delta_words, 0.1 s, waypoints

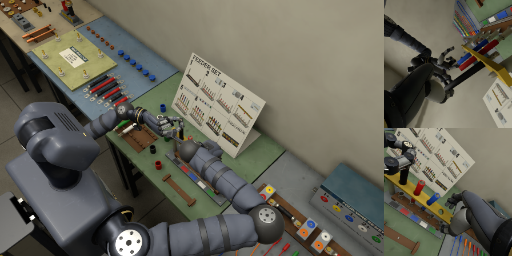R 54 1025 622, 0 100 0, 65 0 76, 50, tips 15 14 124, 24 79 125, 7 79 125, -10 40 66, -21 39 59. L -44 964 749, 97 -7 24, -24 -2 97, 11, tips 15 -33 124, 23 -59 125, 6 -60 125, -10 -43 56, -22 -41 51. Base. Camera 2027, 0 80 60, 100 0 0

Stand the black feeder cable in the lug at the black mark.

R right 0 tipaway 0 close 1t500500500i500500500m500501500r500500500l500500499 L left 1 down 16 tipaway 0 close 11t503476491i498513495m500511495r500500500l501500501 B500500500
